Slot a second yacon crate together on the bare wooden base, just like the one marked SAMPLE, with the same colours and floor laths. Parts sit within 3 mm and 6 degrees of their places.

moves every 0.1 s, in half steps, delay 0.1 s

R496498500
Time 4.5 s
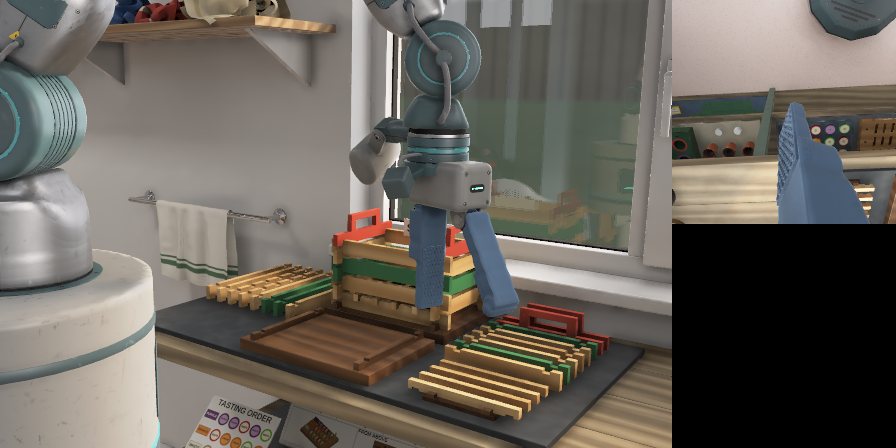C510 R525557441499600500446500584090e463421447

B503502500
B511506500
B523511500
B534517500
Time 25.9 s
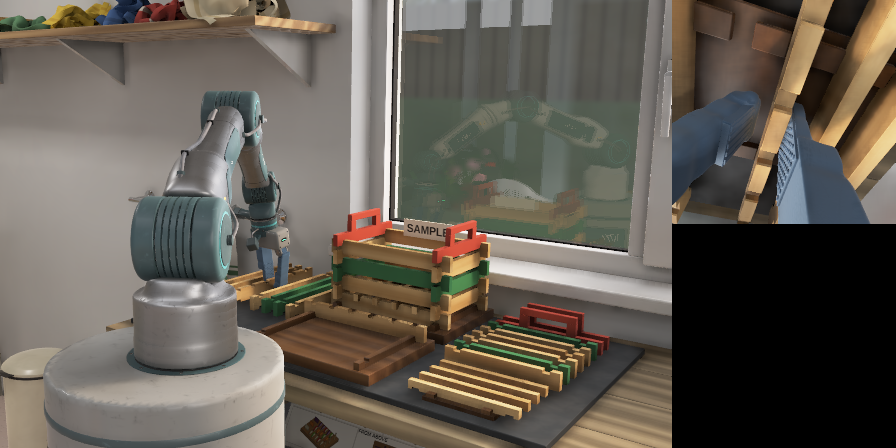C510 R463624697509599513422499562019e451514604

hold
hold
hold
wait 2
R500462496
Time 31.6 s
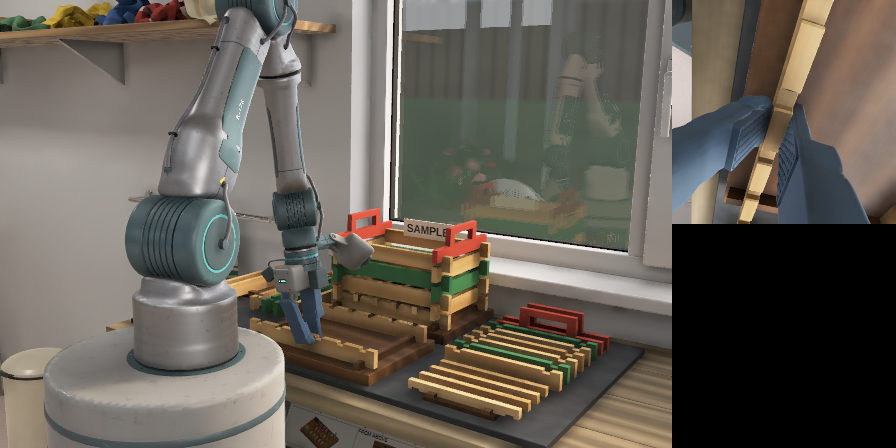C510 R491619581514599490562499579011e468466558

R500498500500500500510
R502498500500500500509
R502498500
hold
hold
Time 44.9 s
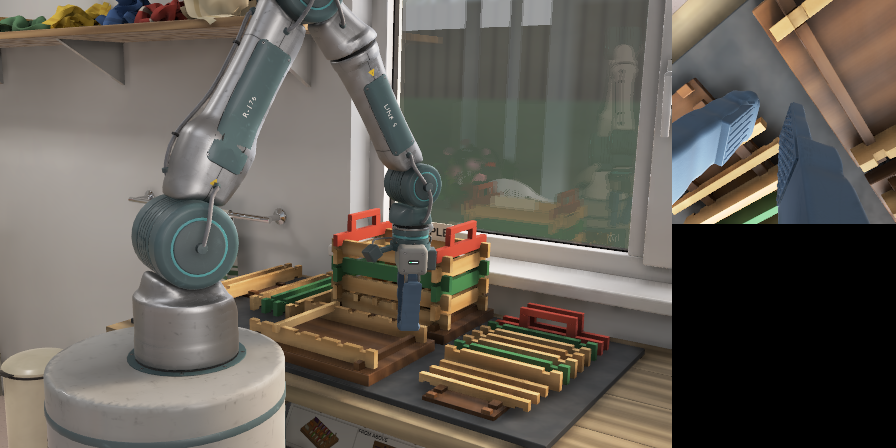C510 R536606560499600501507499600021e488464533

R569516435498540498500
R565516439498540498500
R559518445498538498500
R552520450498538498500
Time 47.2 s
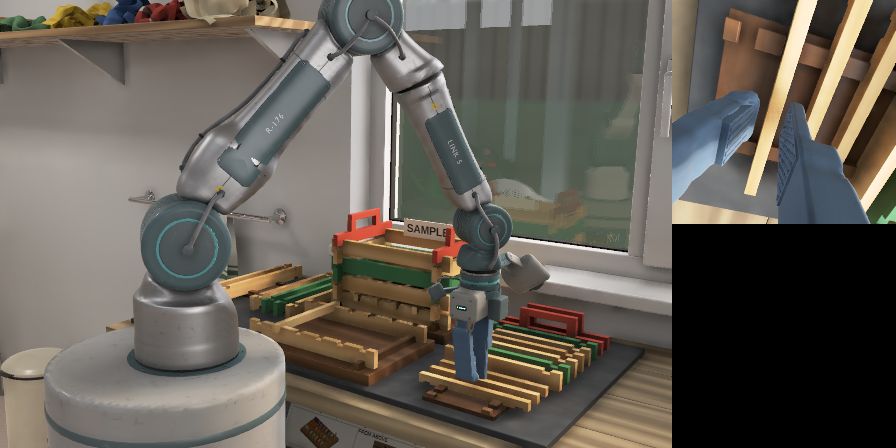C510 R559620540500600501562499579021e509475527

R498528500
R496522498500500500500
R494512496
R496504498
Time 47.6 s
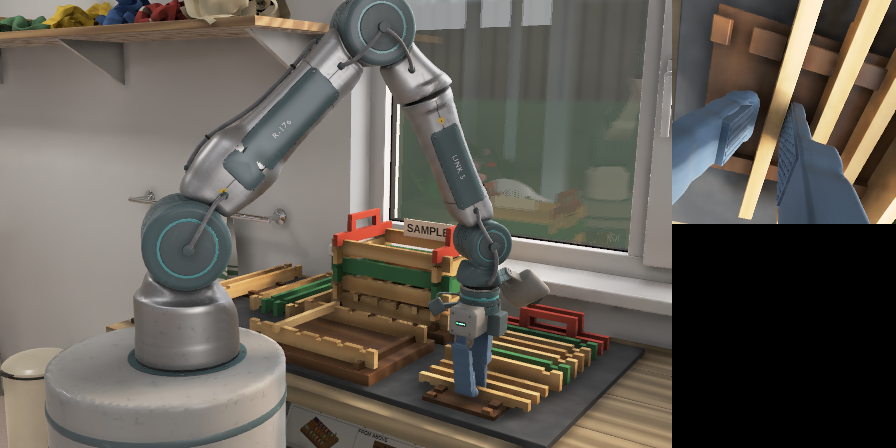C510 R559625540500600501562500579021e512478528

R496502500500500500479
hold
hold
hold
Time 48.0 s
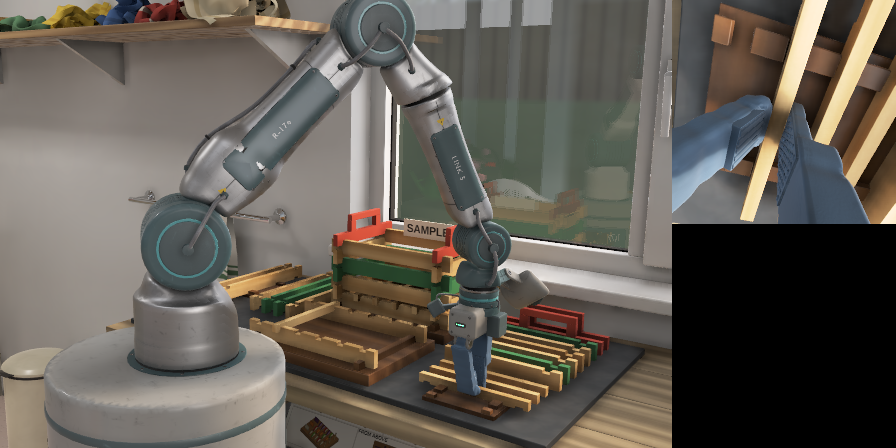C510 R559625540500600501562499579011e512478528

hold
hold
R496480500
R494458502500498500500
R483444511500492500500
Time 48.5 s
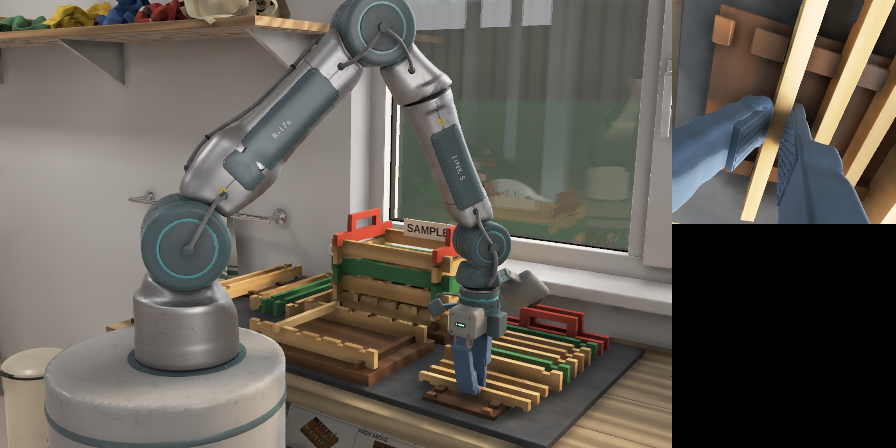C510 R558624540499600501562500579010e511478527

R469446523500482500500
R454452536498474500500
R448458544500468500500
R442464547500466500500
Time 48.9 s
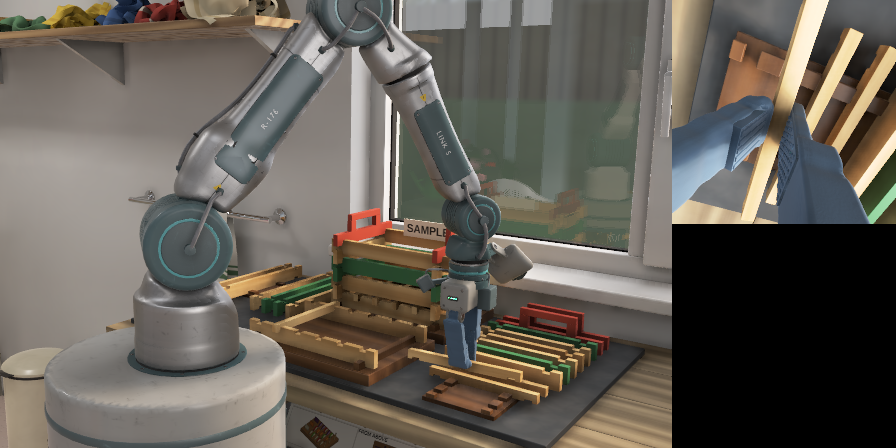C510 R552613545500600500550500587010e499469529

R440470549500464502500
R440474551500462502500
R440478551502462502500
R440482551502464502500
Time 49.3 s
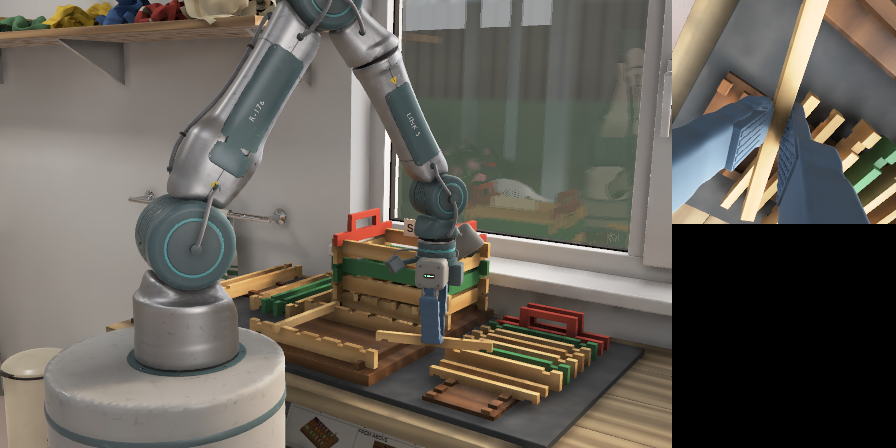C510 R540607556500600500525500597010e489464533

R441484553502464500500
R441488553500464500500
R443488553500464502500
R443490553502464502500
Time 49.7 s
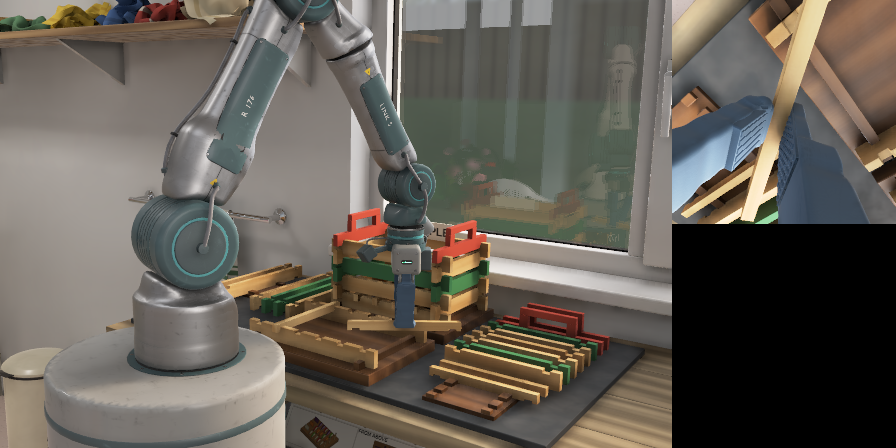C510 R528605566501600500500500600010e481462536

R445492556502462502500
R445494556502462500500
R445494558502462502500
R447494558502462502500
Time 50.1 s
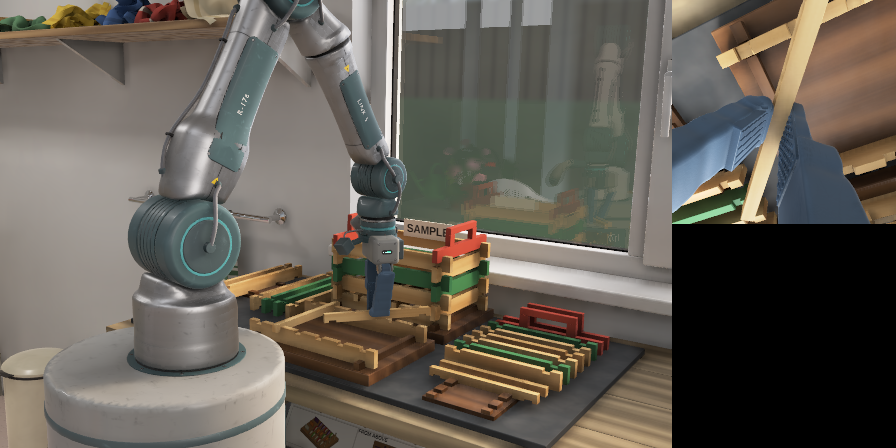C510 R517603578500600500473500596010e476461541

R447496558502462502500
R447500558502462500500
R449502558502462500500
R451506556500460502500
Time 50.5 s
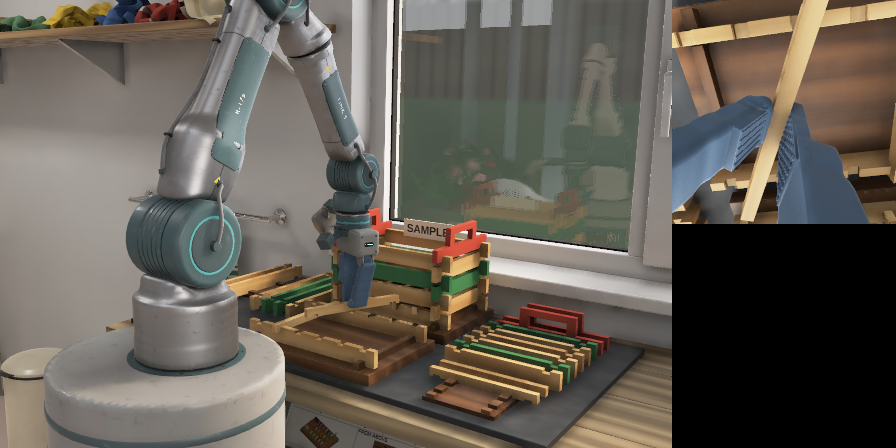C510 R506603590500600500447500585010e471462546

R456510552500460502500
R462516544502462502500
R468518535502466500500
R481522519502478500500
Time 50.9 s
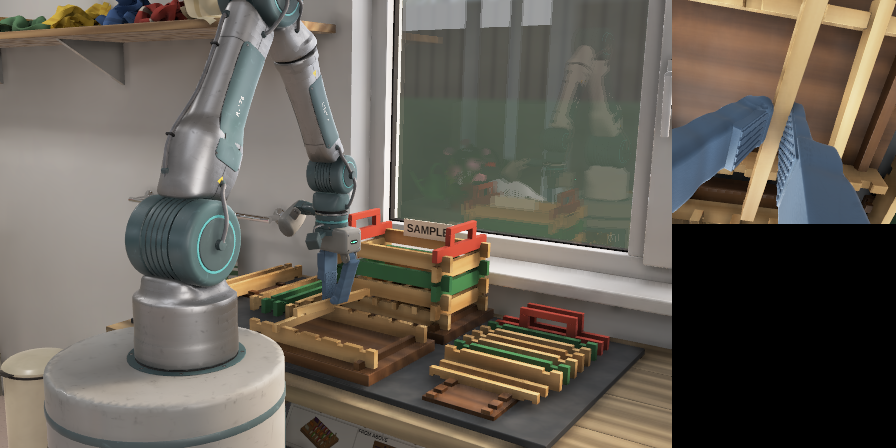C510 R497606600500600499426500567010e469464553

R494522506
R500514498
hold
hold
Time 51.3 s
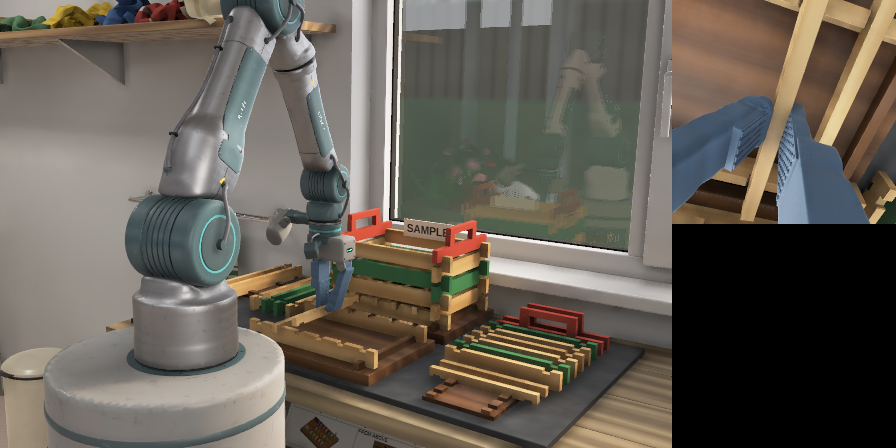C510 R496610602500600500421500562010e470466556

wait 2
R500498496
hold
R500498496
hold
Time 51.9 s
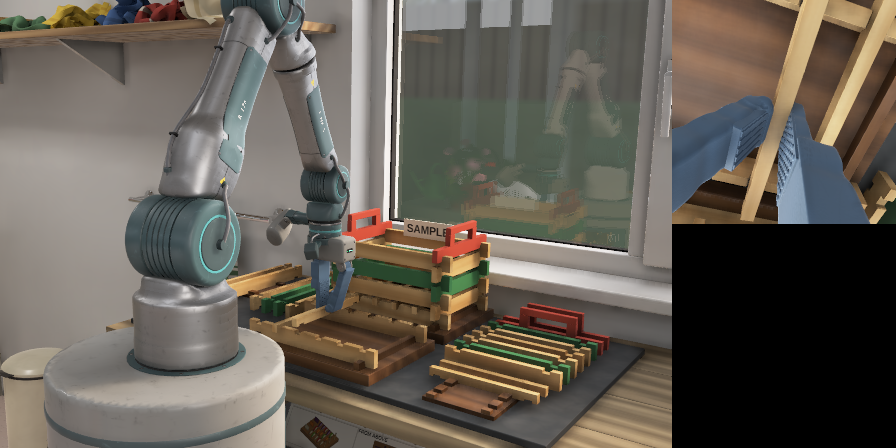C510 R496610602500600500422500562010e470466556

hold
R500506498500500502500
R500516498
R500520498
R500518498
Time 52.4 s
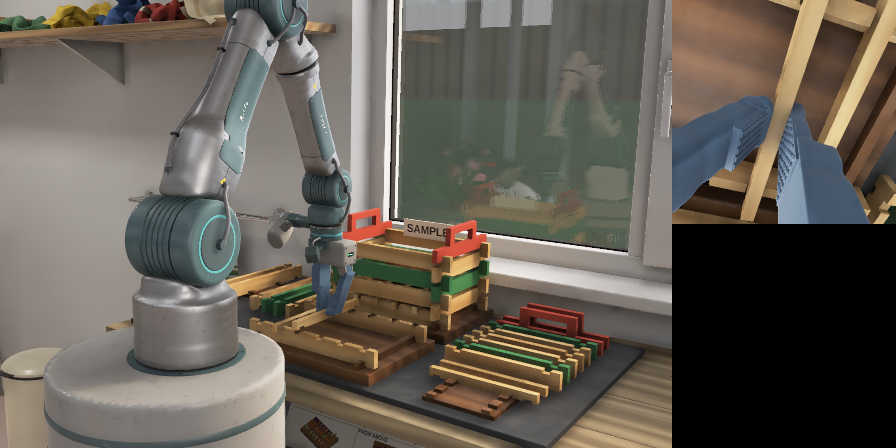C510 R496613602499600500422499562010e471467557

R498514498
R498512496
hold
hold
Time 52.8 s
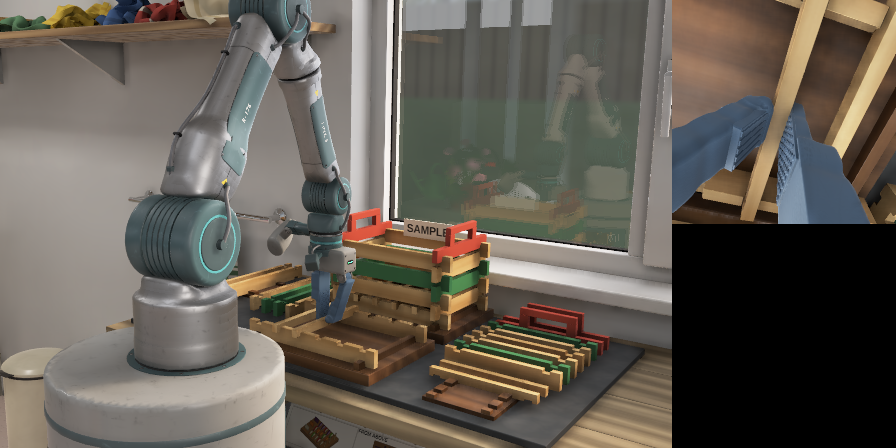C510 R496616602499600500422499562010e473469560

hold
hold
R498498500500500500510
hold
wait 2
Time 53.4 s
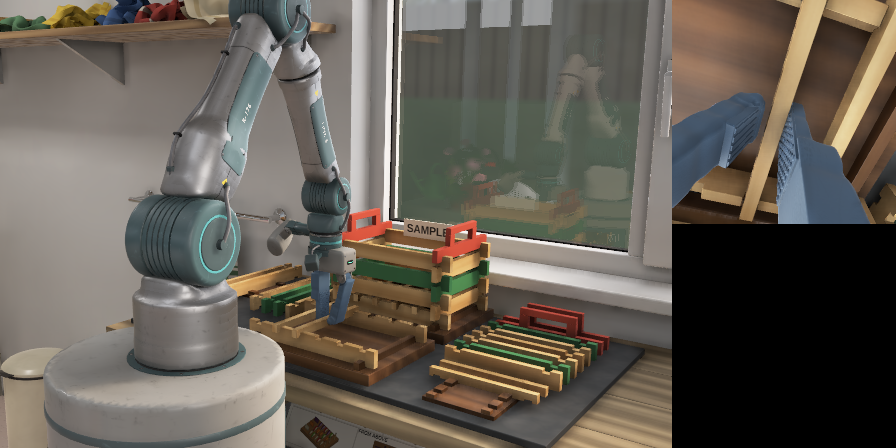C510 R496616602499600500422499562021e473469560

hold
hold
R498476498
R500456496500502500500
R513450487500510500500
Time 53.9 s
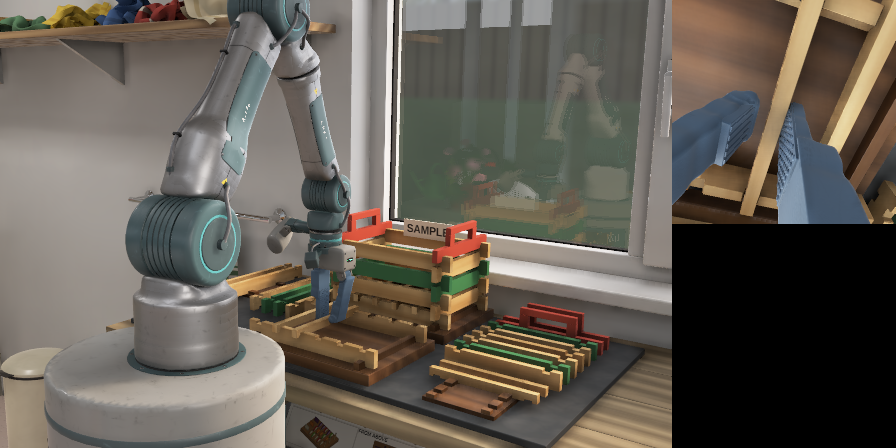C510 R496612602499600500422499562021e471467557

R527456475500518500500
R544462466500528500500
R550466458500534500500
R556472453500536500500
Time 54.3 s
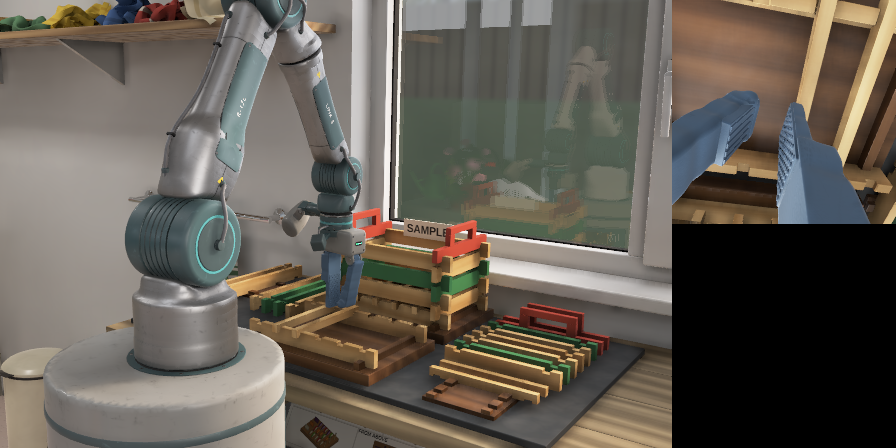C510 R502605597499600500432499573021e471464551

R558478451498538500500
R560482449498538500500
R560486449498538498500
R561492447500540498500
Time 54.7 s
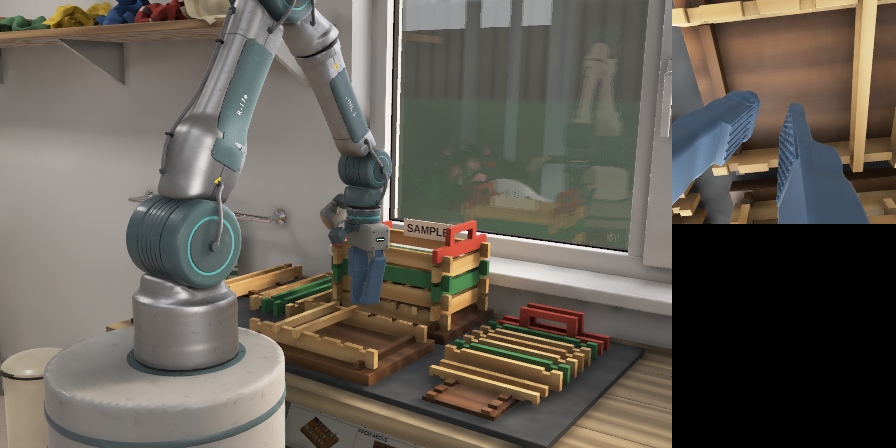C510 R516600586498600500457499590021e476462543

R560496449500540498500
R560500449498538498500
R558502449498538498500
R558504449498538500500
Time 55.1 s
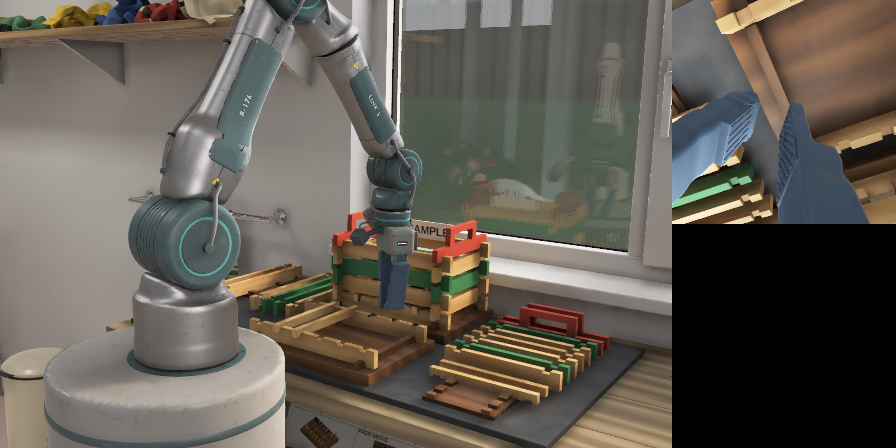C510 R529601576499600501484499599021e481462539

R558506449500538500500
R558510451500538498500
R558514451498540498500
R560516449498540498500
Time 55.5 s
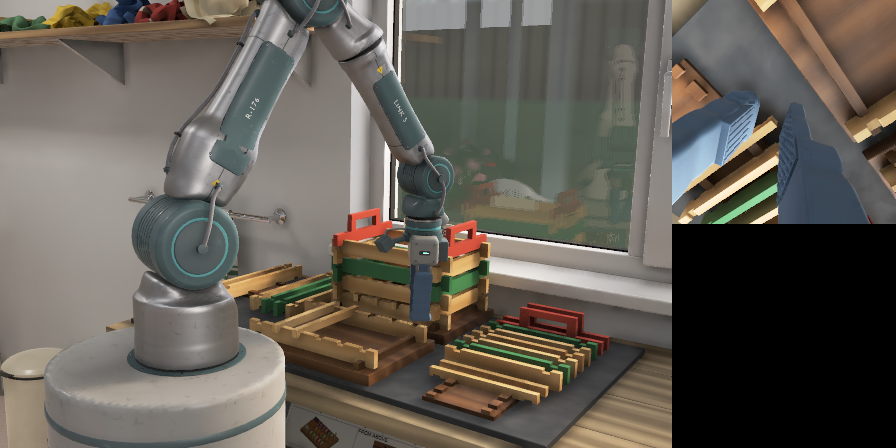C510 R541603566498600501512499599021e489465535

R560518449498538498500
R558522449498538498500
R558526451498538498500
R556528453500538498500
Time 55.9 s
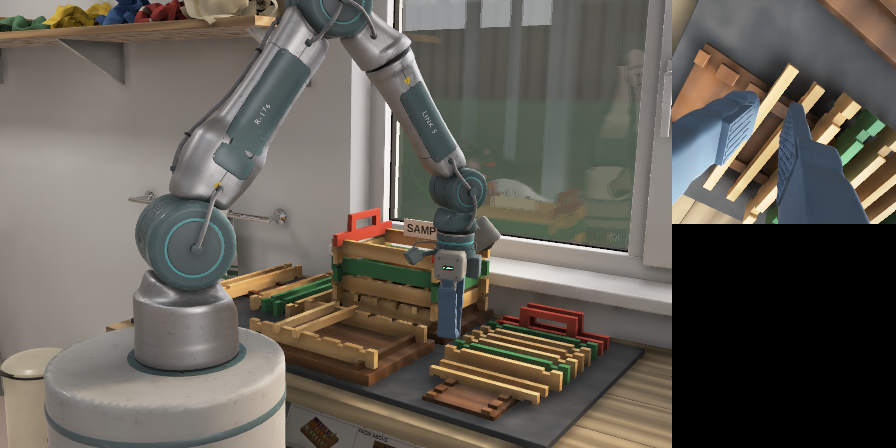C510 R554608556499600501540500592021e498469532

R552528456500538498500
R544528464500532498500
R533528472498526498500
R519528485498514498500
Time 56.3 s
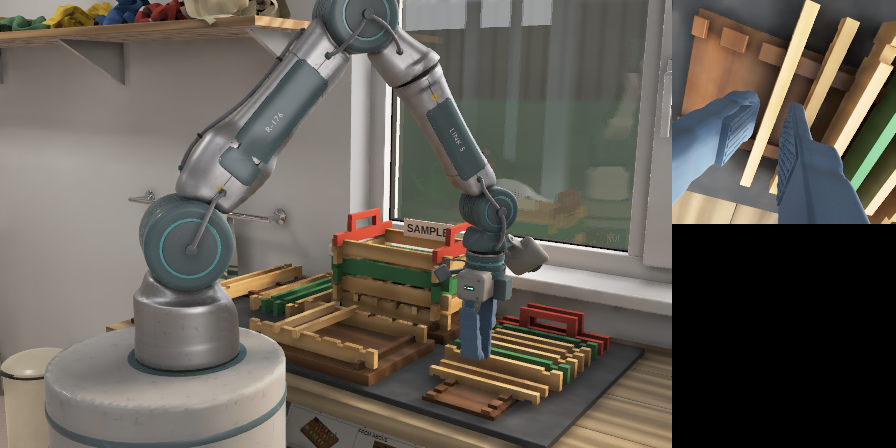C510 R563613549499600501558500581021e505474530

R504524494
R498512500
hold
R498498500
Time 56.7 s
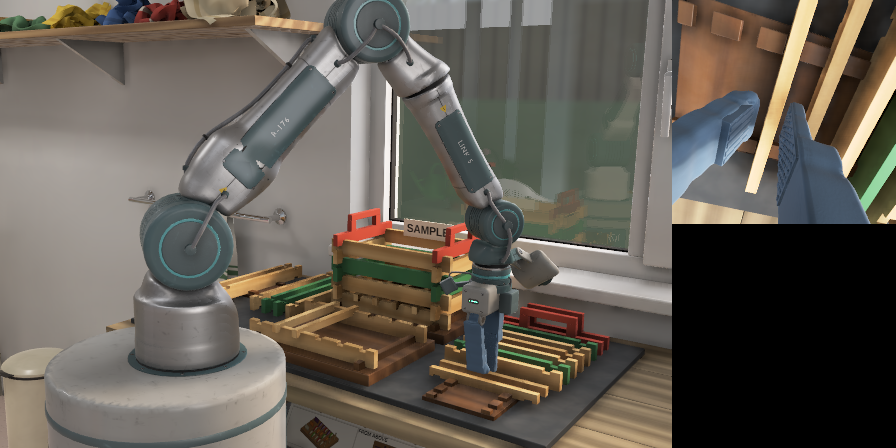C510 R565618547499600501562500579021e510477530

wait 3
R498496502
R496496504
hold
hold
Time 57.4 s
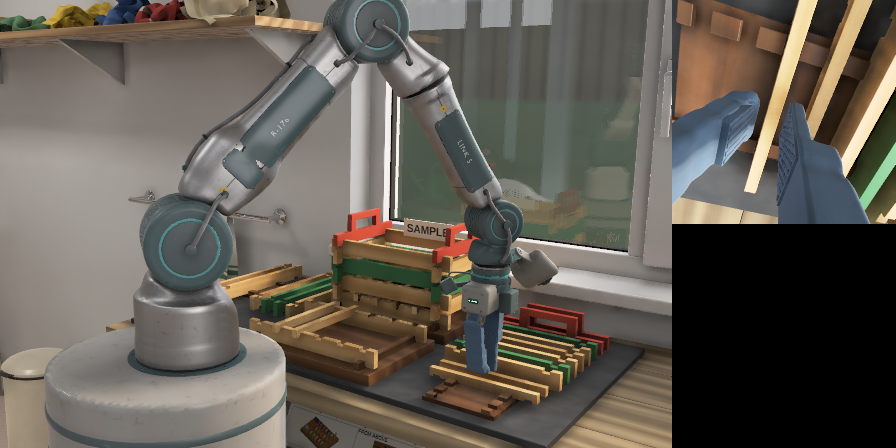C510 R564618547500600501562500579021e509477530

hold
R498510500500502500500
R498524500
R498532500
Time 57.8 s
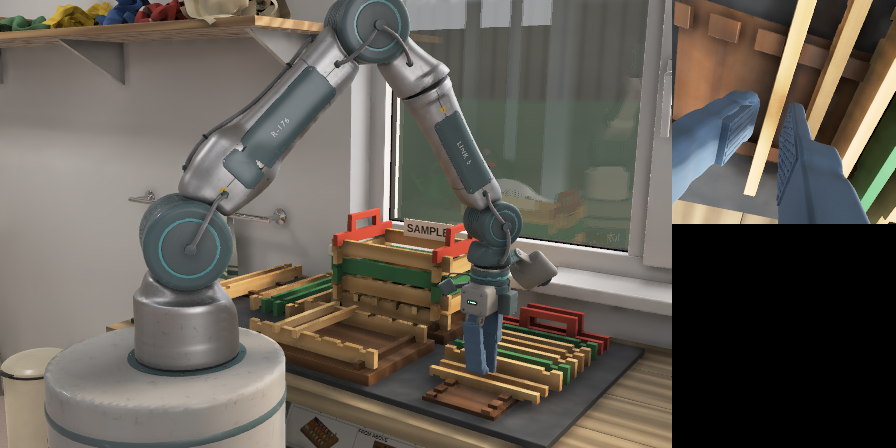C510 R564619547499600501562500578021e510477530

R498530500
R496520498502500498500
R494512496
R496504496
